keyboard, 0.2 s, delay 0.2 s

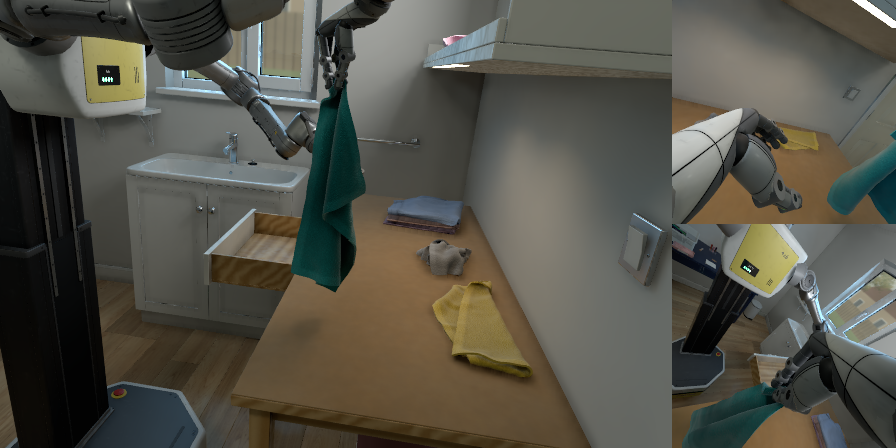R -1 30 896, 2 98 17, -68 -11 73, 0, tips 17 39 134, 26 53 135, 9 54 137, -11 52 132. L 30 291 1198, 3 57 -82, -100 0 -4, 74, tips 11 -6 134, 25 -96 136, 7 -96 136, -11 -97 132. Base. Camera 1363, 3 33 94, 100 -8 0

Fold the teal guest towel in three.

L> x1
